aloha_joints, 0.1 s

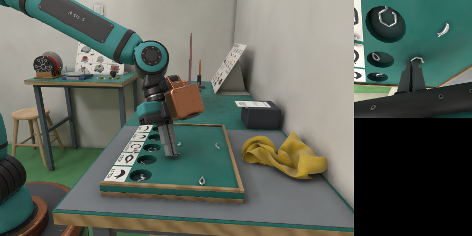R joints -16 -3 120 -28 50 69, 650 88 43, 36 -27 -89, 60 80 0, 2. Camera 870 -389 303, -37 87 -32, 92 40 1
[-0.285, -0.045, 2.088, -0.496, 0.866, 1.208, 0.02]

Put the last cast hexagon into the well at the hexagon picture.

[-0.291, -0.061, 2.075, -0.486, 0.894, 1.196, 0.05]
